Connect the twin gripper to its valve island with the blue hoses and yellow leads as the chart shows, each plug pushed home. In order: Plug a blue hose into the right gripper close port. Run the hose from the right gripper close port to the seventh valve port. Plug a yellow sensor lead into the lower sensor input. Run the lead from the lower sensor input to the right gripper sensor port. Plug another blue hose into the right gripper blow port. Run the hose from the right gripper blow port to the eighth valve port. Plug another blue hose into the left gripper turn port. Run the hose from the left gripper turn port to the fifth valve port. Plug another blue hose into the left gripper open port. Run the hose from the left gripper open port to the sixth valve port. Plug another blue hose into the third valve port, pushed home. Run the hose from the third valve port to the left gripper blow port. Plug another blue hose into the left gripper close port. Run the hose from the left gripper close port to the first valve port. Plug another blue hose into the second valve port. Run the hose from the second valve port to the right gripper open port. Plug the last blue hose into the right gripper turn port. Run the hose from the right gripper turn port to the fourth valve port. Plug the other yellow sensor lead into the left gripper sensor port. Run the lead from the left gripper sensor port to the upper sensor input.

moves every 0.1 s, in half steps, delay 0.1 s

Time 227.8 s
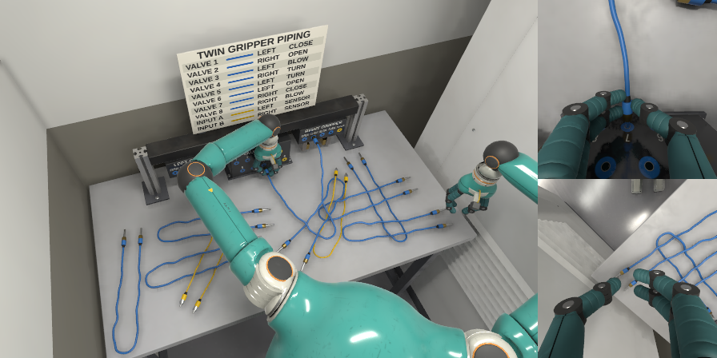C555 R640734389503600500407502536015t500483646i512515646m488515646e677679325 L504774448500600500404500473006t500513646i512490647m488488647e456707392

L495502513t500473484i500521489m500523488
L491502519t500472483i500522488m500524488
L489502523
L489502525t500473484
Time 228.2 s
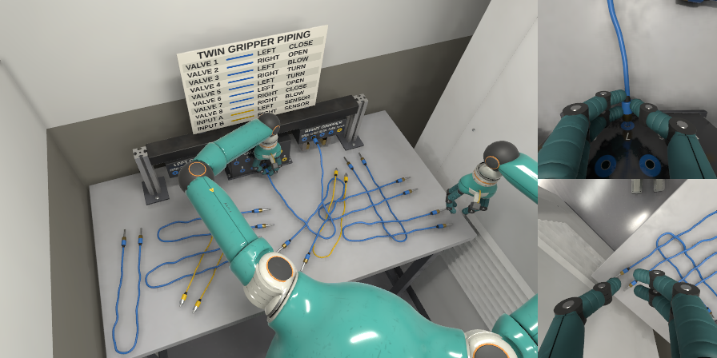C555 R640734389503600500407502536015t500483646i512515646m488515646e677679325 L503774449500600500404500473004t500511645i512490647m488489647e457707392

L490502524
L492502520
hold
hold
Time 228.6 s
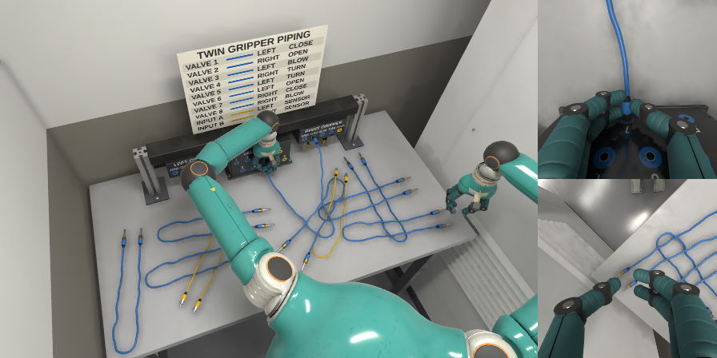C555 R640734389503600500407502536015t500483646i512515646m488515646e677679325 L503774451501600499404500473004t500511645i512491647m488489647e458708393

hold
L496502505t500475486i500521490m500522489
L499500498t500484492i500512494m500514493
L500500497t500498498i500500498m500502498
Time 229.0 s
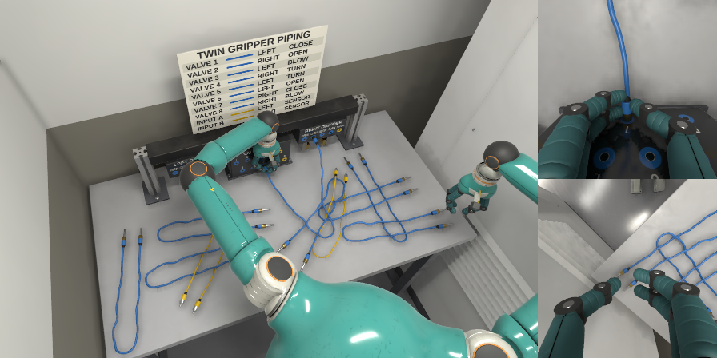C555 R640734389503600500407502536015t500483646i512515646m488515646e677679325 L503774451500600500404500473004t500511645i512490647m488488647e457708393

Lt500505501i500494500m500497500
L502498499t500506501i500494500m500497500
L502494496t500505501m500497500
L507484483i500498500
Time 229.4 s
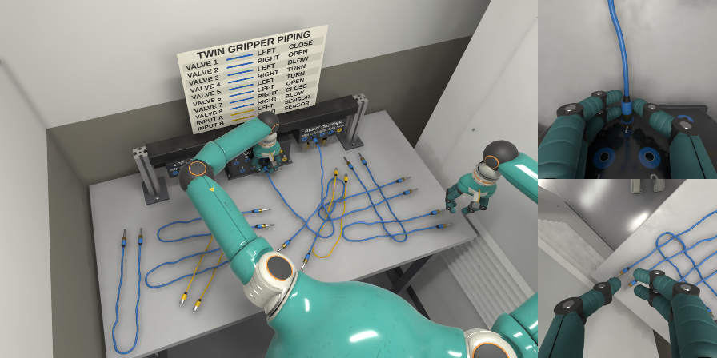C555 R640734389503600500407503536015t500483646i512515646m488515646e677679325 L503773451500600500404500473013t500516646i512485646m488485647e457707392

L516472467t500501500m500500499
L532454465500504500500t500499500e499472496
L549436472500510500500t500495500i500504500m500505500e515474507
L572430491500516500500t500494500i500505500
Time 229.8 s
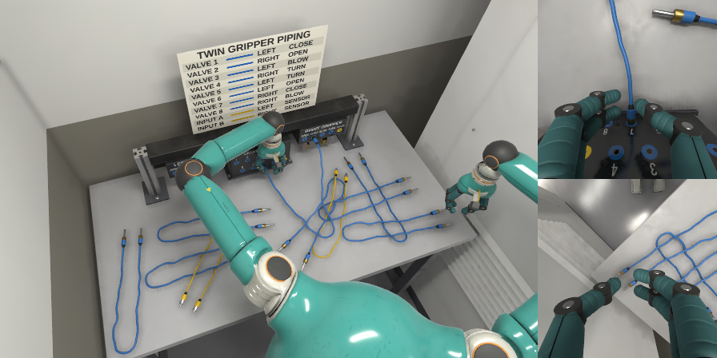C555 R640734389503600500407503536015t500483646i512515646m488515646e677679325 L508765444500600501403500475015t500517646i512484646m488485646e456704391

L591438504498522501500t500494500m500504500
L602440501500524500500t500497499i500502499m500502499
L603444490500526500500t500490496i500507497m500508497
L608454487500526500500t500497498i500502499m500502499e579484535
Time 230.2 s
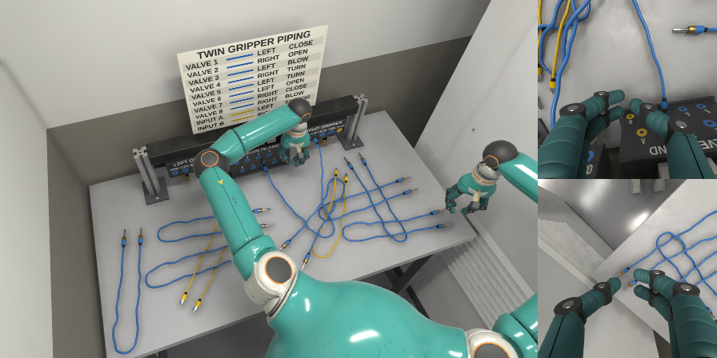C555 R640734389503600499407503536015t500483646i512515646m488515646e677678325 L527752444500600501400500491004t500511645i512489646m488489646e466702397

L613470496500528500500t500493497i500505498m500505498
L615484514500528500500t500491495i500507497m500507497
L611496532500526500500t500492497i500507498
L598510551500524500500t500495498i500504499m500504499
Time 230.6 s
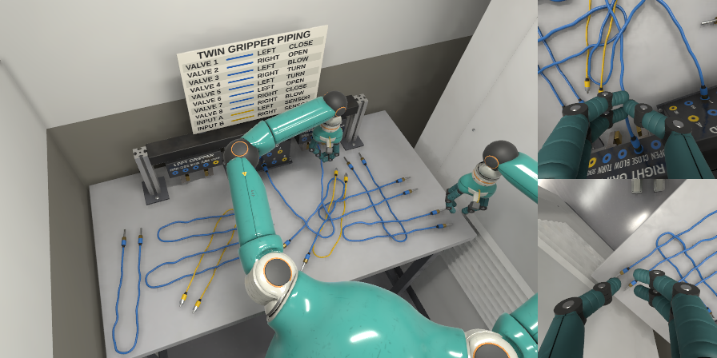C555 R640734389503600500407503536015t500483646i512515646m488515646e677678325 L551746445500600500401500511000t500503642i512494644m488495644e486700405

L579528559500520500500t500508504i500496503m500495503
L546564544502514499500
L517598520502508499500t500511503i500492502m500492502
L499606506t500514501i500487501m500487501e493546505
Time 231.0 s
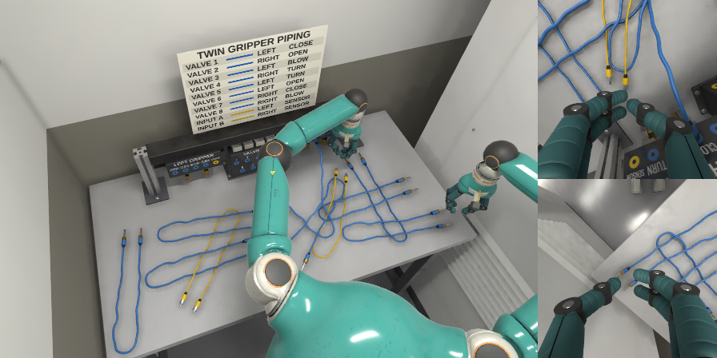C555 R640734389503600500407503536015t500483646i512515646m488515646e677678325 L566755454500600500403500524001t500509645i512492646m488491646e508704408

L498592501m500489500
L498568501
L499550498t500503500
L499526498
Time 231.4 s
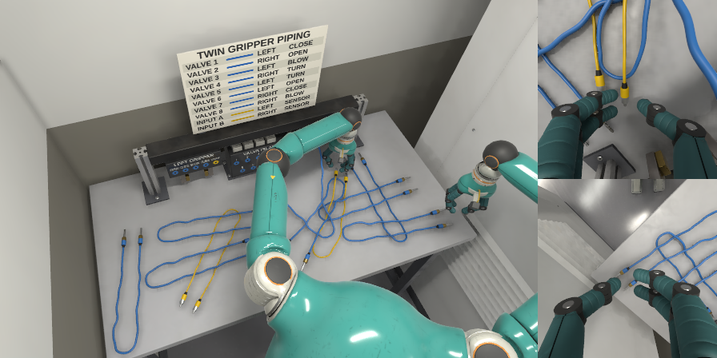C555 R640734389503600500407503536015t500483646i512515646m488515646e677678325 L566773455500600500403500525024t500521646i512480647m488480647e507713408

hold
hold
hold
L503512498500492500500t500498499i500502499m500502499
L507522495498484501500t500493498i500506498m500505498
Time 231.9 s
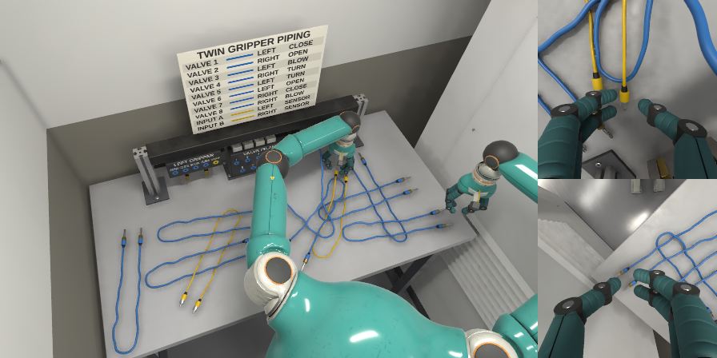C555 R640734389503600500407503536015t500483646i512515646m488515646e677678325 L566775454500600500403500524025t500522646i512479647m488479647e507716408

L505526494498488501500t500498499i500502499m500502499
L502524496t500495498i500504499m500504499
L500522500t500501501i500499501m500500501
L500518500t500498500i500501500m500501500
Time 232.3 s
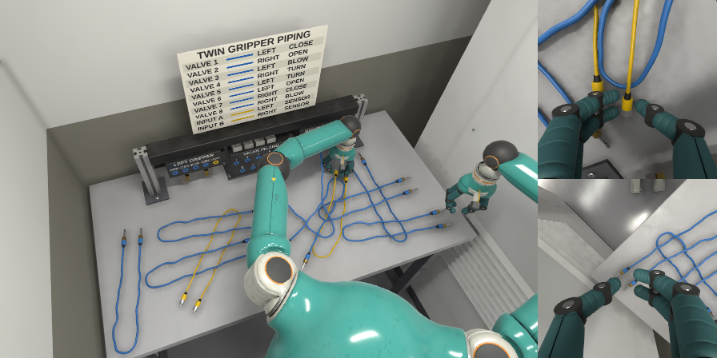C555 R640734389503600500407503536015t500483646i512515646m488515646e677678325 L567781454500600500402500517016t500517644i512484646m488483645e508718408

L500510500t500494499i500505499m500504499
Lt500502501i500498501m500498501
Lt500504502
Lt500505502i500500502m500501502
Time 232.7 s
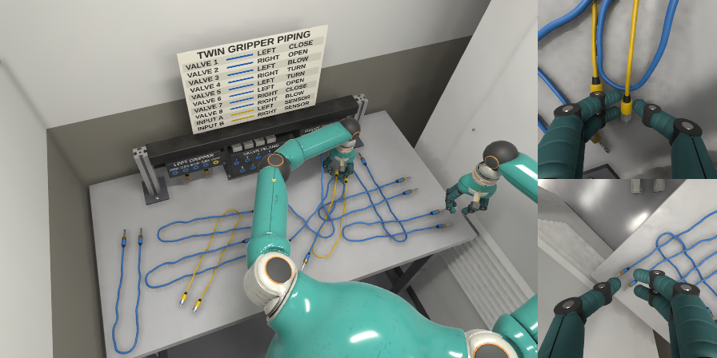C555 R640734389503600500407503536015t500483646i512515646m488515646e677678325 L567782454500600500402500517012t500515644i512485645m488485645e508719408

Lt500504501i500502501m500502501
Lt500503501i500503501m500503501
Li500504501m500504501
hold
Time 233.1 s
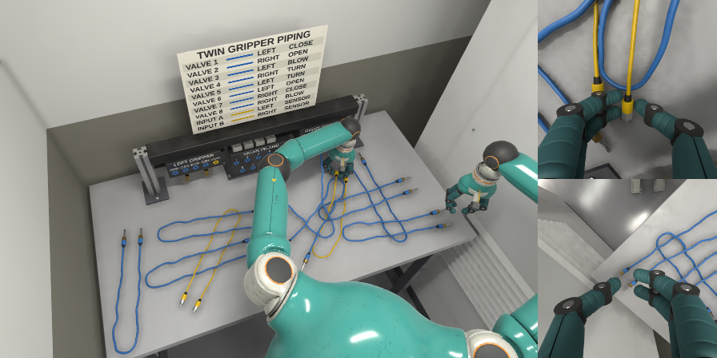C555 R640734389503600500407503536015t500483646i512515646m488515646e677678325 L567781454501600500402501518014t500518645i512487646m488486646e508719408

Li500505500m500505500
Li500505500m500506500
Li500505500
Li500505500m500500499
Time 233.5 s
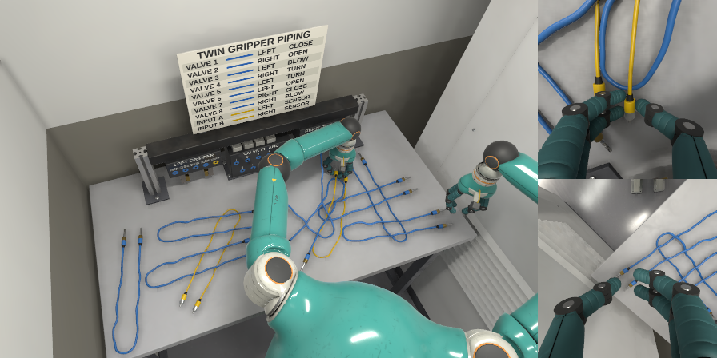C555 R640734389503600500407503536015t500483646i512515646m488515646e677678325 L567781453501600500402501518010t500519645i512491647m488490647e508719408

Li500506500m500499500
Lt500497499i500502499m500503499
Lt500492497i500505497m500508497
Lt500486495i500510495m500512496
